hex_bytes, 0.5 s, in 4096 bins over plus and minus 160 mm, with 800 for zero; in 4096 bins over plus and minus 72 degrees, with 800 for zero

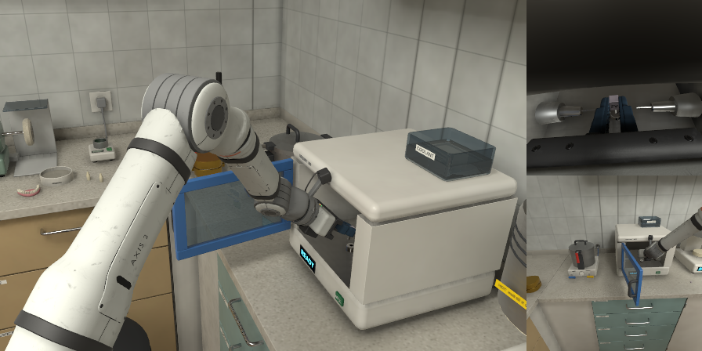R 198 560 953, 78 54 33, 39 1 -92, 13. Camera 703, 1 41 91, 100 -1 0

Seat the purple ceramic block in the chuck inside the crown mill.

81980385C8038027FCFFF
